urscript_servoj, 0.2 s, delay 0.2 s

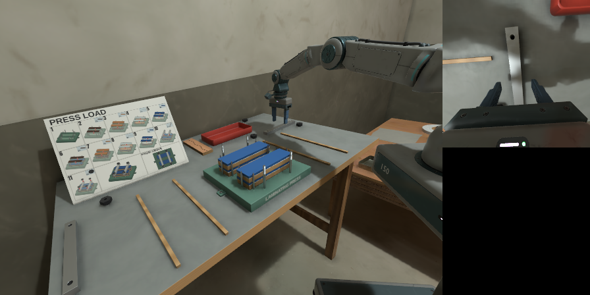R joints 66 74 3 38 -3 69 -108, 362 -646 49, 0 1 -100, 70 -72 0, 64. Torso joints 585. Base. Camera 507 437 404, 16 -90 -42, -99 -13 -10
servoj([1.1512, 1.2853, 0.0523, 0.6643, -0.0498, 1.1977, -1.8880])
rq_move(106)
set_torso([0.585])
set_base([0.000, 0.000, 0.0000])

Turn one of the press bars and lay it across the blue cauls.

servoj([1.1508, 1.3397, 0.0524, 0.6313, -0.0512, 1.1760, -1.8890])
rq_move(169)
set_base([0.000, 0.000, -0.0001])
